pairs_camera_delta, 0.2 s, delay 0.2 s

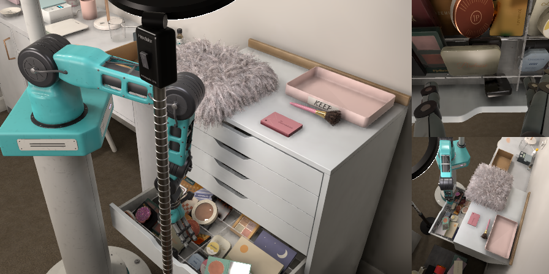R -108 308 1460, 1 80 60, 74 40 -54, 106, tips 0 -64 122, 19 81 113, 0 63 123, -19 81 113. Camera 1193, 0 -82 -58

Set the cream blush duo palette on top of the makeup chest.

position x=+0 y=-16 z=+14 rotation rx=+6.2 ry=+4.5 rz=-3.1 thumb thumb_x=+0 thumb_y=+0 thumb_z=+0 index index_x=+0 index_y=+4 index_z=-4 middle middle_x=+0 middle_y=-1 middle_z=+0 ring ring_x=+0 ring_y=+4 ring_z=-4
